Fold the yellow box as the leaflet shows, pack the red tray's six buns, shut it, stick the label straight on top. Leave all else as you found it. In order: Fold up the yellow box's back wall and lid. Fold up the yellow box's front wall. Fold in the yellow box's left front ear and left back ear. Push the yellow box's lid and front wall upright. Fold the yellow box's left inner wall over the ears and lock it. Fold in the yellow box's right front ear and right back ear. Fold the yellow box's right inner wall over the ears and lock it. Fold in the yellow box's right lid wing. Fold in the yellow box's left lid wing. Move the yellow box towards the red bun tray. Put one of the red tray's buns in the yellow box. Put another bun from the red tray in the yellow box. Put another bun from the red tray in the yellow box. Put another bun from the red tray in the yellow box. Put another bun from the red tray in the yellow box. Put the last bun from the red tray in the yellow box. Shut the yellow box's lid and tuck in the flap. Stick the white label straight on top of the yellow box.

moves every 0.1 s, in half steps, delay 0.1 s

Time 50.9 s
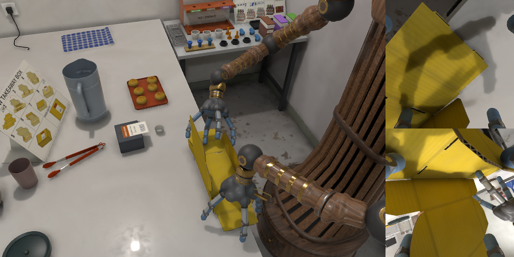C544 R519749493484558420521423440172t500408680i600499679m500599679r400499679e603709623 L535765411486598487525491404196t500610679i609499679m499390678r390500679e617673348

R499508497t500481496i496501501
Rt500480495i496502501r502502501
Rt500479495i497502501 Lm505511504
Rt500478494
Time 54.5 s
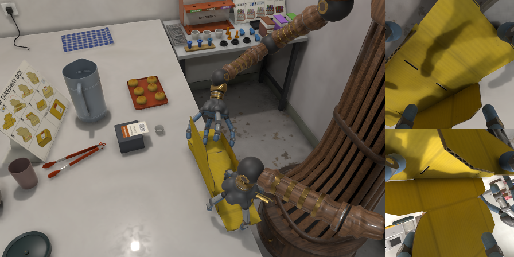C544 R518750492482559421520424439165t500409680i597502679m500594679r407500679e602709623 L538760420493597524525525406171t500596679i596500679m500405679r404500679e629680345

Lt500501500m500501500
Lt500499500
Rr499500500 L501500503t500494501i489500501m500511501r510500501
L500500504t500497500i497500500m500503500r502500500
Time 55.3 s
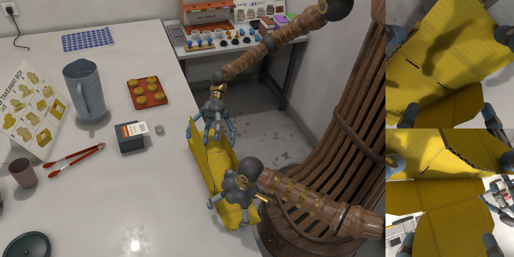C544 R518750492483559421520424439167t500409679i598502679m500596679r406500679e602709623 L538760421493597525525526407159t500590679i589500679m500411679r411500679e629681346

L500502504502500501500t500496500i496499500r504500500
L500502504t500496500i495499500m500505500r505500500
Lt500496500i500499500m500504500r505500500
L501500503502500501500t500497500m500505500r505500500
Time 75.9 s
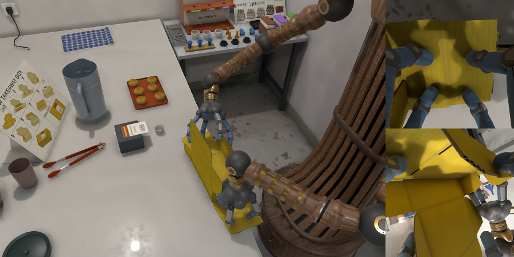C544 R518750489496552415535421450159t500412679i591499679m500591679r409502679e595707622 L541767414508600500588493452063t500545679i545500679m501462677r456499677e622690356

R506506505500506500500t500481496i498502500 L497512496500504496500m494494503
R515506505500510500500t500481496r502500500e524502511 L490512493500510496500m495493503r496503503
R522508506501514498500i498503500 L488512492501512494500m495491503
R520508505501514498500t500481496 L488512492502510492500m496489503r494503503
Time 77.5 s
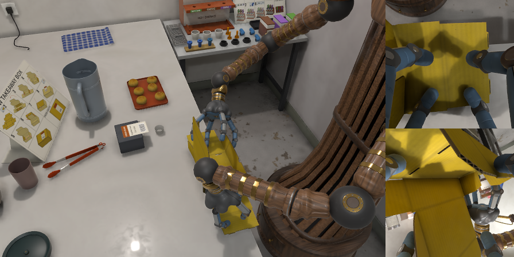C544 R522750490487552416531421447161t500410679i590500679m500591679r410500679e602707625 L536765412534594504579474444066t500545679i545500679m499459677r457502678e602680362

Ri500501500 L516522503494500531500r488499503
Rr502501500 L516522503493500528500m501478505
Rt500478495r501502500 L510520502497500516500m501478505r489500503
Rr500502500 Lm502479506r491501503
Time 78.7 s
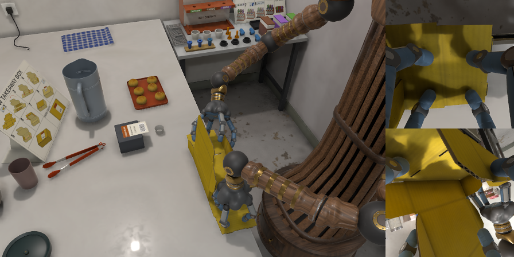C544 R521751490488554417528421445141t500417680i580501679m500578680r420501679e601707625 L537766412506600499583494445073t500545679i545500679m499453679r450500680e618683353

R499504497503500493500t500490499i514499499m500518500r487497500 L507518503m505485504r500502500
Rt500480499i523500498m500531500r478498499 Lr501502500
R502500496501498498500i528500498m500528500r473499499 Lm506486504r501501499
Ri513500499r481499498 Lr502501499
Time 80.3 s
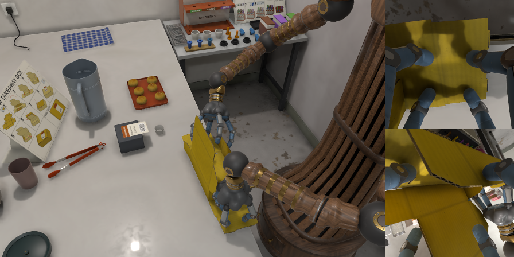C544 R521752490489556418525421444127t500424679i575500680m500571680r419500680e599706624 L537766412506600500584495445071t500545679i545500679m501455679r455500679e618684353

Rt500492499i506500499r495501499 Lm504488504
Rt500491499i500500499
Rt500490499i497500500r500502500
Rt500489499r502503500 Lm503488504
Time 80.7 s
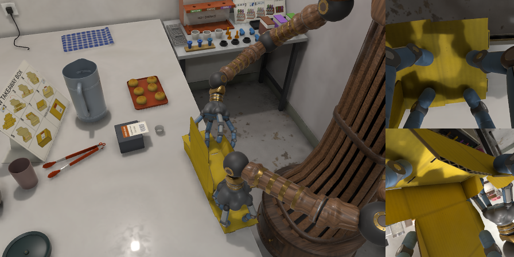C544 R521751490489556418525421444148t500419679i589500679m500587679r409498678e599706624 L537766412506600500584495445071t500545679i545500679m501455679r455500679e618684353

R500500500t500486498i500500501m500503500r501503500
R498496504498498504500t500482498i503500501m500505500r499504501
R495490506496494509500t500481498m500504500 Lm502488503
R492492507492492516500t500481498
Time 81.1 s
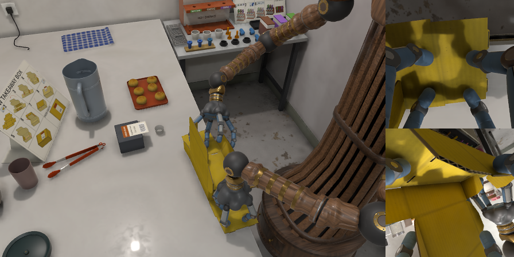C544 R521751490489555417526421444153t500416679i590500679m500589679r408498678e599706625 L537766412506600500583495445071t500545679i545500679m502455679r455500679e618684353

R489498508490490517500t500483498 Lm500488503
R493506506492490507500r501506500 Lm499489504
R496512503496492498500r502506500 Lm498490504r499500500
Rr502507500
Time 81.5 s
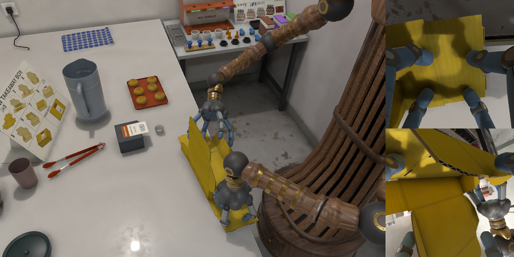C544 R519749491491550414535421451162t500410679i592500679m500591679r407498679e601708624 L537766412506600500583495445073t500545679i545500679m503453678r456500679e618684353

R501510498498498499500t500484497r503506500 Lm497491504
hold
R503508499498498499500t500482497 Lm497490504r499500500
Rt500481497r503504500
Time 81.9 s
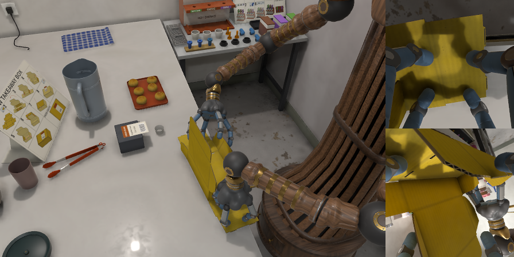C544 R519750492492550414535420451159t500412679i592500679m500591679r407501679e600707624 L537766412506600500583495445072t500545679i545500679m502454678r455500679e618684353

hold
R505508498498500499500t500480496r503504500 L504516500496502494500m497491505
R517510497498506499500t500479496r503504500 L502516496496508494500m496491505
R529510498498510499500 L499516493497514492500
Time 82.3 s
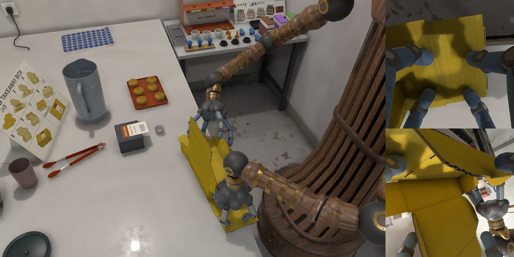C544 R519750492492550414535421451159t500412679i592500679m500591679r408501679e600707624 L537766412506600500582495443071t500545679i545500679m501454679r455500679e618684353

R536510499498512499500t500478496r503503501e541508511 L499516493497516492500
R534510498496512498500 L499516493496514494500
R529510498497508496500t500477495r504503500 L501516494m496488504
R521510499499506497500r504503500 L504508497
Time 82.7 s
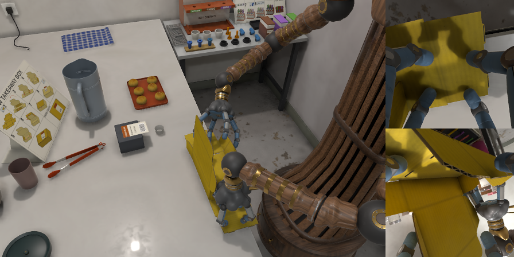C544 R525750492484549415531420448159t500412679i592500679m500591679r408500679e608708627 L536766411507600499576494435069t500545679i545500679m501456679r454500679e616682353

R512510499t500476495 L505472503496498498500e491482496
Rt500476495 L508436511500494504500t500498500i499500500m498497502r501500500e501474485
Rt500475495 L518424524505486513500t500499500m502506498r502500500e524488478
L526432534508480521500t500498500i497500500m503511497r503500500e541506479
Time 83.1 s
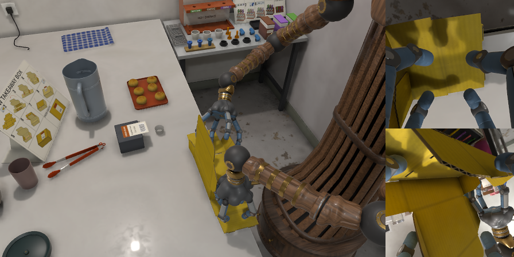C544 R527750491482550415530421447160t500411679i592500679m500591679r409500679e611708628 L537757413503600500578497438077t500544679i545500679m497448682r455500679e617679351

Rt500474494 L523442544509480522500t500496499i496500499m502512496r504500499
L512452554508482519500t500493497i491500497m501514495r508500497
Rr502503500 L488472572508490511500t500498500i499500500m500503499r502500500
Rt500475494 L469488589t500497499i495500499m500505499r505500499
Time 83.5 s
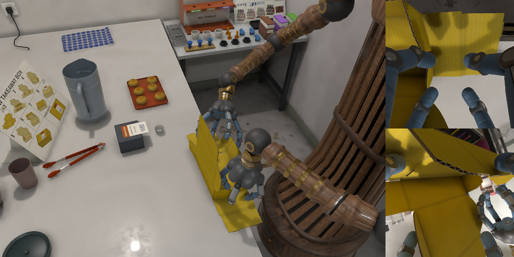C544 R527750491482550416530421447161t500410679i592500679m500591679r410500679e611708628 L540746424487599505585513449057t500539677i539500677m500463677r460500677e625681348

Rt500475494r501503500 L465498598504500502500t500502502i502500502m500496502r499500502e426510554
L468506600504500502500t500499500i498500500m500502500r502500500e430510555
Rt500474494 L473518594t500495499i494500498m500507498r506500498e437514559
Rr501503500 L478536580500500500500t500501500i501500500m500498500r499500500
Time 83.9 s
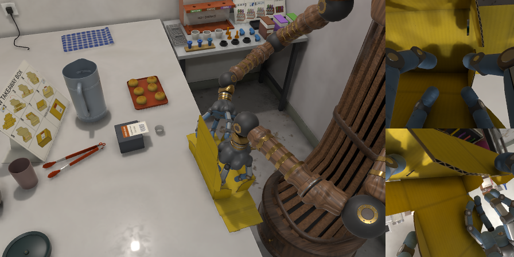C544 R527750492482550416530421446161t500410679i592500679m500591679r410500679e610708628 L532746445487599508585515450058t500539679i539500678m500462678r461500678e610684359

Rr501503500 L483564554497500496500t500502501m500497501r497500501
Rt500474494 L492584527494500493500
Rr501503500 L497578507493500492500e485518531
Rt500473493 L503562499494500493500r498500501e490510522
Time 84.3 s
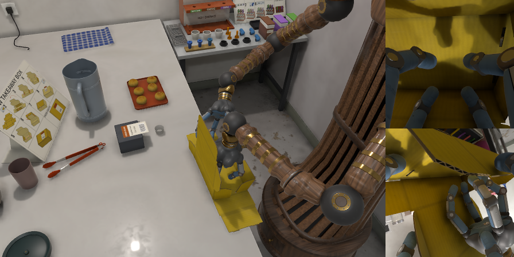C544 R527750492482550416530421446161t500410679i592500679m500591679r409500679e610708628 L529761455492600504586509450059t500540679i539500678m500461678r460500679e601689371

L504544497495500496500r500500501
L504530497
Rr501504500 L503526499r501500500
Lt500504502i500500501
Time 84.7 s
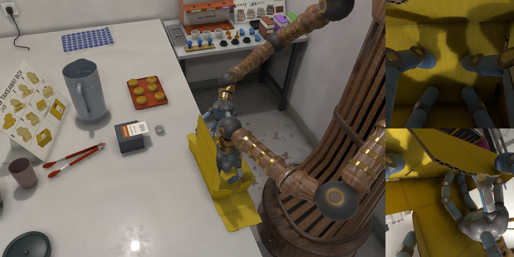C544 R527749492482550415530421447163t500409679i592500679m500591679r409499679e610708627 L529767455496600500586504450056t500537677i540500678m500461679r459500679e599690374

Rr501505500 Lt500505503
Li500500502
R501510498t500476495m500499500r502504500 Lt500506503
R503496499t500485498i501500500m500500501r500503500 Lt500507503
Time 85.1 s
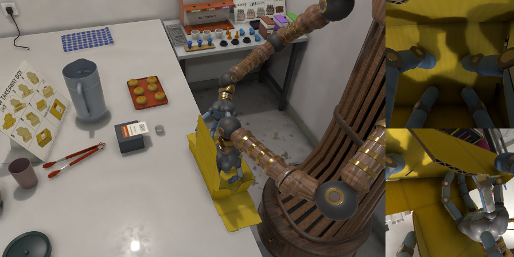C544 R527750492482550416530421447162t500409679i592500679m500591679r409499679e610708627 L529767455496600500586503450056t500537677i540500678m500461679r459500679e598690375

R503482499t500492499i503500499m500503500r497502500 Lr502500500
R500478500496500498500t500494500i507500500m500509500r492502500 L503524499500500504500t500508504
R499478502t500502501i504500500m500505500r495502500
R501478503t500498501i507500500m500508500r491502500 Lt500508504i501499502
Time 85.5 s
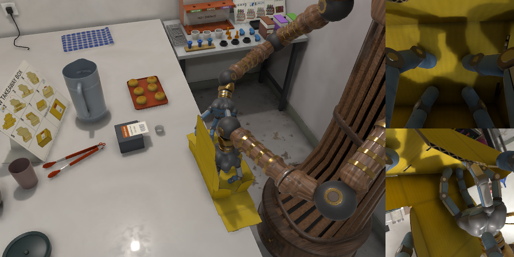C544 R527746492482550415529420447176t500400678i596500679m500596679r404498679e610708628 L529767455497600500586503449057t500538678i539501678m500461679r460501679e598690375

R501482503501498498500t500501501i501500500m500502500r497503500 L504524497502500505500t500509504
R493488506509492491500t500494500i506500500m500506500r491503500 L504524497504500506500
R484494510515488483500t500499500i502500500m500502500r497503500 L504524497506500507500t500510504i501498502
R481498511518486480500t500495500i505500500m500505500r493502500 L504524497507500508500
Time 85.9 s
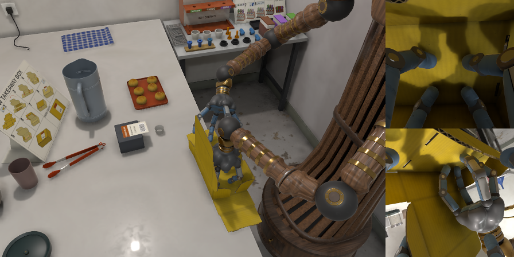C544 R526743493488554417527421445184t500398679i601500679m500601679r396500679e606705629 L529767455497600502586504449057t500537678i539501679m500461679r461500679e598690375

R482498509519484478500t500498500i502500500m500502500r499500500 L504524495507498508500
R482496509519484478500t500496500i503500500m500503500r500499500 L504524495507498508500t500511504i502498501
R480496510517486477500i502500500r502498500 L504524497509500509500t500512505
R472494509515492474500 L504522497509500509500t500513505
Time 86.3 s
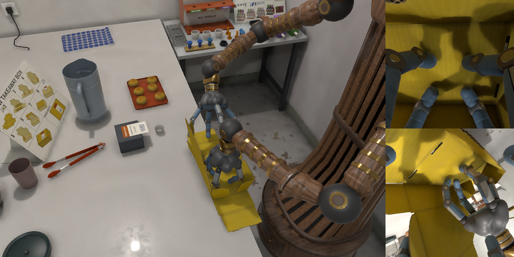C544 R523743497508566425520425437191t500394679i605500679m500605679r393501679e587695629 L529767455495600505586507450057t500537677i539500680m500461679r461499679e601691373

R463492507509496471500r501499500 L504522497509500509500i501500500
R456492508506500469500 L502522496509500509500t500514506i500501499r499501500
R454496505502500472500e443482462 L502524496511500510500t500515506i499501499r499500500
R451506490499496479500e442490450 L504524497512500508500i499501499
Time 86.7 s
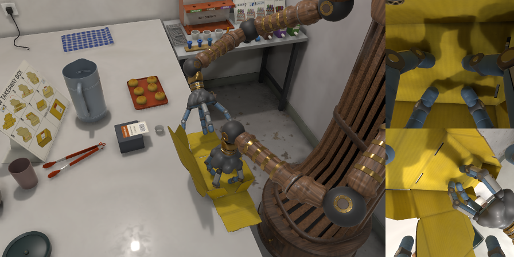C544 R514742499525567430505427432193t500394679i606500679m500606679r394500679e572688622 L529766454492599508586511450056t500537677i540499680m500461679r461500679e604692371

R455514479498494486500e446498441 L504524497510500507500t500516507
R474512481497496492500e468500460 Lt500517507
Re491500487 L503524499t500518507
R502500501501500503500 L503524499506502507500
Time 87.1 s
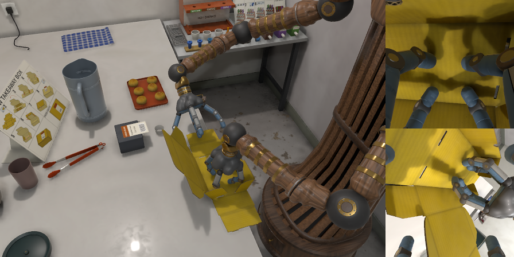C544 R507744496534562429500425434193t500394679i606500679m500606679r394500679e562686612 L530766454492599511586513451056t500536677i540500679m500461679r460500679e606693370

R502498501 Lt500519507
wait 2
L503526499t500519506
R502500496
R500500496 Lt500520506
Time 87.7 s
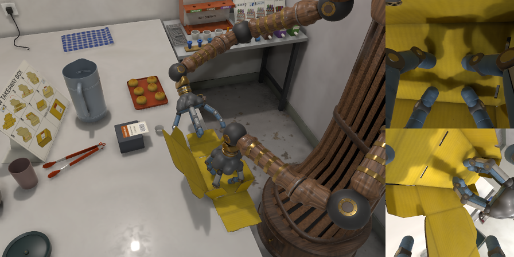C544 R507744496533563430501425434193t500394679i606500679m500606679r394500679e562686612 L529766454491599512586513450056t500537678i540500679m500461679r460500679e606693369

hold
R501500498
hold
Rm500501500r499500500
R495498496503500493500t500497500i503500500m500504500r496500500 L504526497510500502500
